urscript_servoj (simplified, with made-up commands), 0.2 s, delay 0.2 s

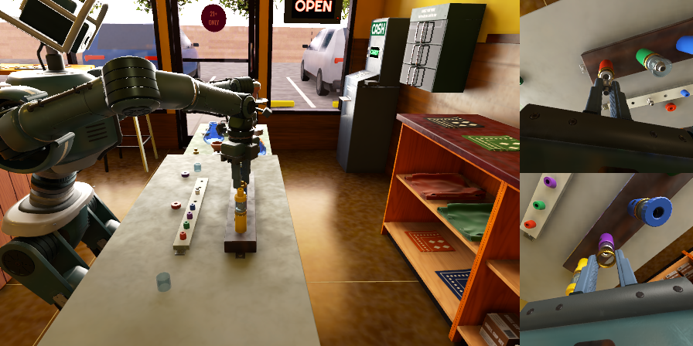R joints 113 19 -118 85 -66 73 92, 505 -83 135, 0 0 -100, 58 82 0, 29. L joints 84 37 -75 91 85 -101 23, 503 175 142, 1 0 -100, -49 -87 0, 13. Torso joints 376. Base. Camera 530 -881 506, 3 92 -40, 100 -2 2
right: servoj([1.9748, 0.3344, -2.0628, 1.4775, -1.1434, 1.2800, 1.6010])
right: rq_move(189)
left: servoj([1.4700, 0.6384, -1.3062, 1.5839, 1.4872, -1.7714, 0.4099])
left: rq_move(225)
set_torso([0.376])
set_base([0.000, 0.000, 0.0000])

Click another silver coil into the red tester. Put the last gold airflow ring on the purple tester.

right: servoj([1.9440, 0.3314, -2.0778, 1.4810, -1.1676, 1.2476, 1.6091])
right: rq_move(209)
left: servoj([1.4440, 0.6326, -1.3194, 1.5751, 1.4655, -1.7511, 0.4042])
left: rq_move(254)
